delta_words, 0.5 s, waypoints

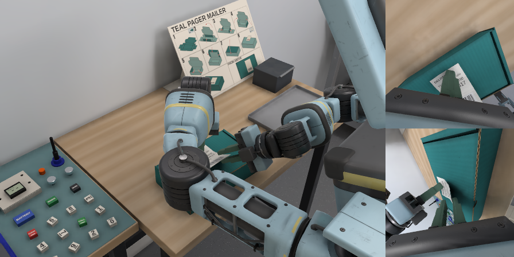R 90 714 789, -72 59 36, 42 79 -44, 14. L 26 744 853, 7 100 6, 99 -7 -10, 0. Base. Camera 824, 0 62 79, 100 -1 0

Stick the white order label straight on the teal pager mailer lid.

R right 15 up 5 near 8 tipaway 0 L down 5 away 1 tipaway 0 B500500500
